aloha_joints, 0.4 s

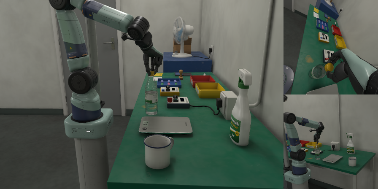R joints -87 -8 -12 119 38 64 -90, -1 331 213, 0 -1 -100, -86 51 0, 23, tips 11 27 124, 24 64 125, 6 65 125, -10 42 56, -22 42 51. Camera 1115 395 435, -95 -10 -29, -9 100 -3
[-1.510, -0.147, -0.205, 2.081, 0.667, 1.119, -1.577, 0.24, 0.011, 0.027, 0.124, 0.024, 0.064, 0.125, 0.006, 0.065, 0.125, -0.010, 0.042, 0.056, -0.022, 0.042, 0.051]

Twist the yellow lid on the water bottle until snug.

[-1.281, -0.380, 0.163, 2.261, 0.411, 0.668, -0.560, 0.09, 0.019, 0.050, 0.116, 0.022, 0.055, 0.122, 0.006, 0.052, 0.120, -0.011, 0.042, 0.056, -0.021, 0.041, 0.051]
